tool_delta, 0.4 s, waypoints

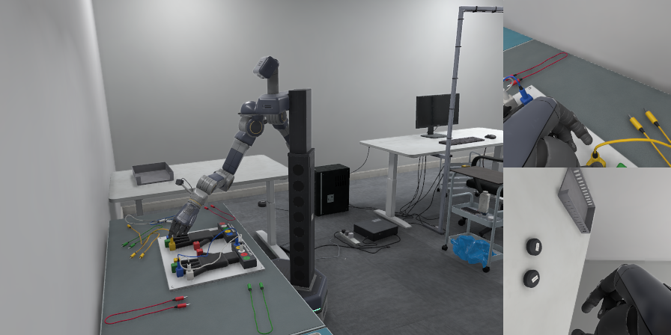R -5 376 2480, 3 76 65, -100 0 5, 11, tips 15 28 124, 15 65 125, 6 44 74, -10 40 66, -21 39 59. L -341 609 1348, -51 86 10, 19 0 98, 12, tips 15 -28 125, 15 -66 125, 6 -43 73, -10 -41 65, -22 -40 58. Base. Camera 1451, -1 25 97, 100 4 0

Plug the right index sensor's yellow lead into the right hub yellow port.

R500500500500500500499t500500500i500500500m500500499r500500500l500500500 L505509457496494508499t500501499i500501500m500500501r500500500l501501502 B500500500
